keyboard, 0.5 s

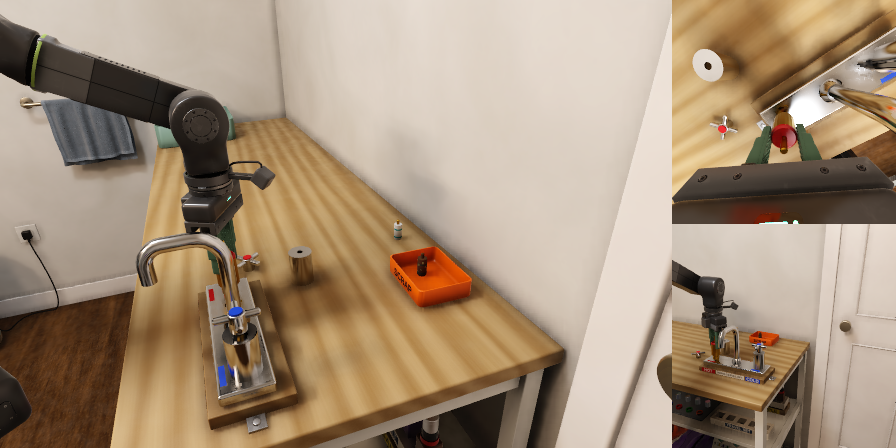R -196 343 591, 0 100 1, -15 1 -99, 34. Camera 1262, -2 44 90, 100 5 0

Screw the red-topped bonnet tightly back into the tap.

> f11 x10
